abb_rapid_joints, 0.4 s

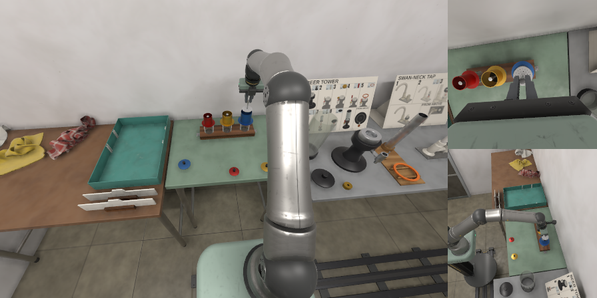R joints 6 45 3 62 -2 58 0, 746 -52 223, 26 -1 -97, -5 -100 0, 12. Torso joints 516. Base. Camera 9 143 724, 64 -6 -76, -9 -100 0
MoveAbsJ [5.7,44.9,2.6,62.3,-1.9,57.7,-0.3], vmax, fine, tool0;
g_MoveTo 11.6;
Set_torso [516.3];
Set_base [0.0,0.0,0.0];

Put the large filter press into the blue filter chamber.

MoveAbsJ [5.6,45.3,2.6,64.0,-1.9,55.6,-0.2], vmax, fine, tool0;
g_MoveTo 6.4;
Set_base [0.0,-0.1,0.0];
